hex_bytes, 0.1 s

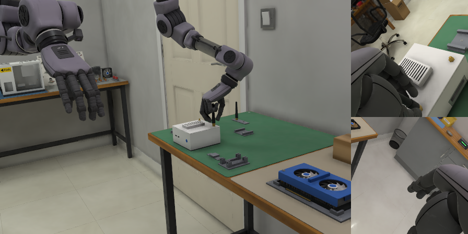R -210 172 754, 0 100 0, 68 0 -73, 96, tips 15 -12 123, 26 105 124, 5 106 125, -16 106 122, -40 102 103. L 117 375 1334, 0 100 1, 100 0 4, 15, tips 15 -31 124, 22 -62 125, 5 -62 125, -11 -40 64, -27 -39 56. Base. Camera 475, -2 26 96, 100 7 0

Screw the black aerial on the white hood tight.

8008008008008008000008008008008008008008008008008008008008008008007FF7FC7FD8037FB542D638008008008008008008008008008027FE80E803809811800800800
